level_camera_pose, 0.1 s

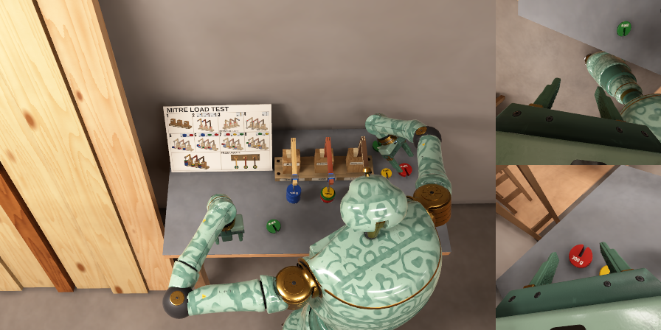R 541 1894 1051, 58 69 -43, -60 0 -80, 78. L -138 1648 640, 3 100 -6, 99 -2 13, 66. Base. Camera 1961, -4 87 49, 100 5 0
R635973513558569457440500420078 L466912410503600494599498513066 B500500500

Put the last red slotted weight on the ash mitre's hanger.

R636976512558568455440499420078
